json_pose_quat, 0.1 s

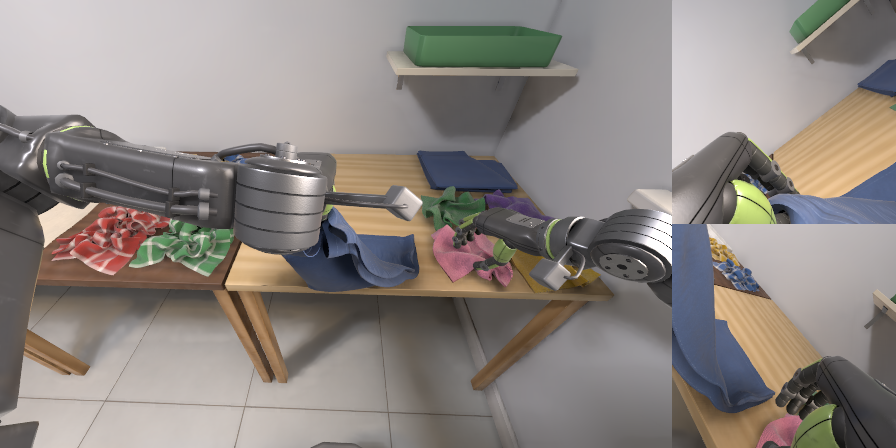R 446 -241 936, 24 13 -96, 83 48 27, 35, tips 15 22 124, 21 72 125, 4 72 125, -13 73 122, -27 74 109. L 439 34 1050, 40 0 -92, -92 1 -40, 2, tips 13 -30 123, 21 -47 124, 7 -48 126, -12 -47 122, -28 -89 109. Base. Head 2 42. Camera 105 1 1311, 74 3 -67, 4 -100 0
{"right": {"position": [0.446, -0.241, 0.936], "rotation": [0.073, 0.496, 0.857, 0.116], "gripper": 0.035, "thumb": [0.015, 0.022, 0.124], "index": [0.021, 0.072, 0.125], "middle": [0.004, 0.072, 0.125], "ring": [-0.013, 0.073, 0.122], "little": [-0.027, 0.074, 0.109]}, "left": {"position": [0.439, 0.034, 1.050], "rotation": [0.146, -0.687, 0.696, -0.145], "gripper": 0.002, "thumb": [0.013, -0.030, 0.123], "index": [0.021, -0.047, 0.124], "middle": [0.007, -0.048, 0.126], "ring": [-0.012, -0.047, 0.122], "little": [-0.028, -0.089, 0.109]}, "base": [0.000, 0.000, 0.000], "head": [0.036, 0.734]}

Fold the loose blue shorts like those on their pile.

{"right": {"ring": [-0.012, 0.072, 0.121]}, "left": {"position": [0.442, 0.032, 1.049], "rotation": [0.143, -0.691, 0.694, -0.141], "gripper": 0.000, "thumb": [0.018, -0.056, 0.114], "index": [0.019, -0.031, 0.116], "middle": [0.005, -0.038, 0.120], "little": [-0.027, -0.089, 0.110]}, "head": [0.036, 0.732]}
